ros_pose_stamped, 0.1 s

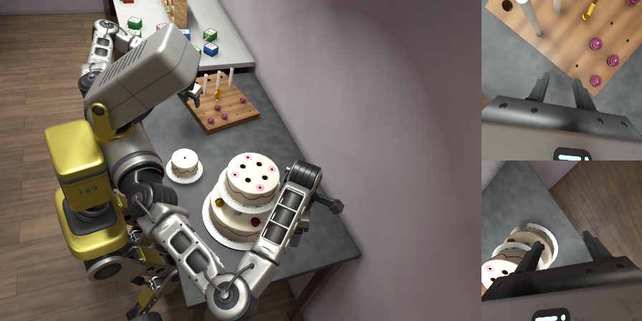R 358 -403 291, 12 -8 -99, -58 -82 0, 80. L 427 343 104, 30 16 -94, 47 -88 0, 47. Base. Camera -95 -683 1062, 42 52 -74, 85 -50 14
right_pose: {position: {x: 0.3575, y: -0.4029, z: 0.2908}, orientation: {x: 0.950, y: -0.303, z: 0.068, w: 0.019}}
right_gripper: {position: 0.0796}
left_pose: {position: {x: 0.4266, y: 0.3432, z: 0.1044}, orientation: {x: -0.955, y: -0.241, z: -0.168, w: 0.043}}
left_gripper: {position: 0.0465}
base: {forward: 0.0000, left: 0.0000, turn_left: 0.000}

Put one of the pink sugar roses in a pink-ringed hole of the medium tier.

right_pose: {position: {x: 0.3567, y: -0.4042, z: 0.2908}, orientation: {x: 0.950, y: -0.303, z: 0.068, w: 0.019}}
left_pose: {position: {x: 0.4268, y: 0.3424, z: 0.1050}, orientation: {x: -0.955, y: -0.242, z: -0.169, w: 0.042}}
base: {forward: 0.0000, left: 0.0000, turn_left: -0.062}
